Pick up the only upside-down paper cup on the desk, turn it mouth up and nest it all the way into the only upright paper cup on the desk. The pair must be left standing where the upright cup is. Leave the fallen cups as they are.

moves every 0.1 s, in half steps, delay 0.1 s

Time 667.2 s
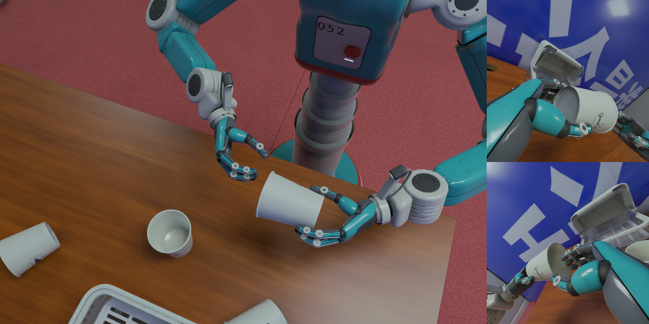C564 R495630315584500446446500416021t510515582i514547583m503546583r492547581l481548572e456638398 L512632297407500538538500593051t510500582i514439583m502439583r491443580l481443572e596635330

R521500483498498500500t500501500i500499500m500499500r500497500l500498500e518520471
R528500480499498498500t501505499i500497499e524528469
R527500484t500504500i500495500m500495500r500495500l500495500e523524473
R521498491m500495500r500494500l501495500e518518480
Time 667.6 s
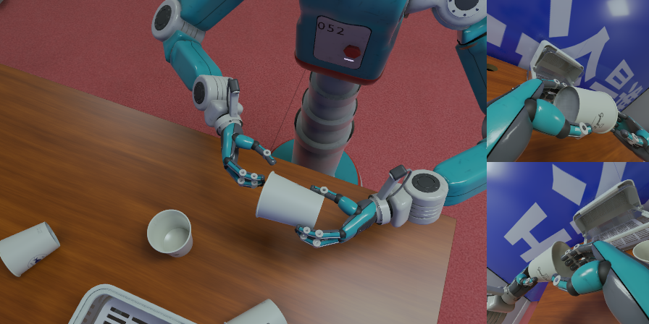C564 R498630312584499446446500416019t510516582i514545583m503546583r492545581l481547572e459642394 L512632297407500538538500593051t510500582i514439583m502439583r491443580l481443572e596635330

R514498495t500502501i500497501m500495500r500494500l501495500e514512487
Rt500502501i500495500m500495500r500494500l500495500
Rt500503500i500495500m500495500r500494500l500495500
Rt500505500i500494500m500495500r500494500l500495500
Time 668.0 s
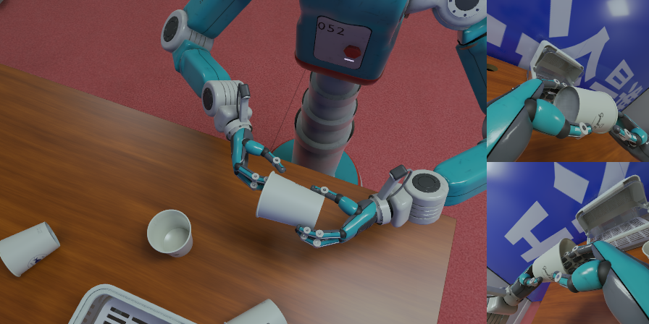C564 R501630310584499446446500416011t510520582i514541583m503540583r492539581l482541572e462644392 L512632297408500538538500592051t510500582i514439583m502439583r491443580l481443572e596635330

Rt500505500i500494500m500495500l500495500
Rt500505500i500495499m500495500l500496500
Rt500505500i500496499
Rt500505498m500499499r500495499l501495500
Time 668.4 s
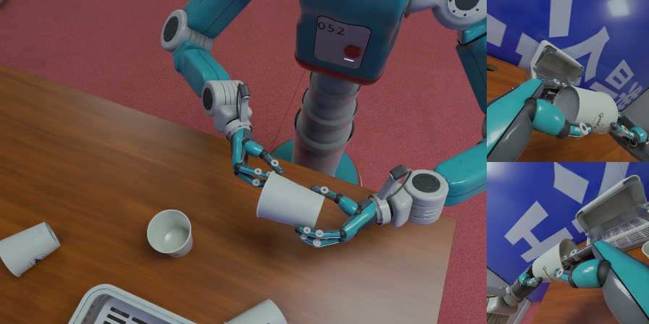C564 R501630310584499446446500416000t510524583i514535583m503534583r492533581l481535572e462644392 L512632297408500538538500592051t510500582i514439583m502439583r491443580l481443572e596635330

Rt500507497i499496499 Lt500499500m500501500
Ri499495498l500499500 Lt499500500m500501500
Rr501499500l500499500 Lt499502500i500498500m500498500r500498500l500498500
Rr501499500 Lt499504500i500496500m500496500r500495500l500496499
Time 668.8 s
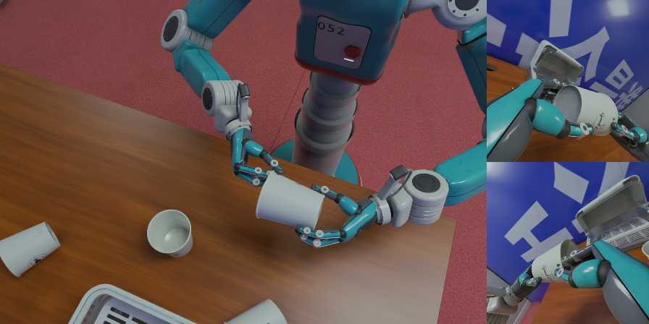C564 R501630310584499446446500416000t510524582i514534583m503533582r491530581l482532573e462644392 L512632297408500538538500592053t511501582i514438583m502438583r491442580l481443572e596635330

Ri500497499 Lt500507499i500493500m500492500r500489500l500490496
Rt500506498l501498499 Ll500491496
Lt500503500r500493500l500493497
hold
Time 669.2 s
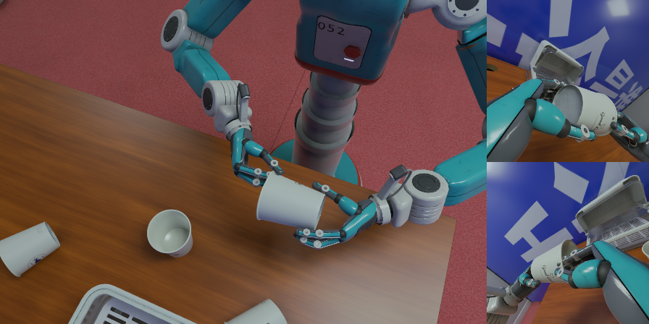C564 R501630310584499446446500416000t510525582i514535583m503533582r492530581l482531573e462644392 L512632297408500538538500592063t510507581i514431582m502431583r491433580l481434569e596635330

Lm501500500
Ri500495498l499501500
L506498501
L515498498
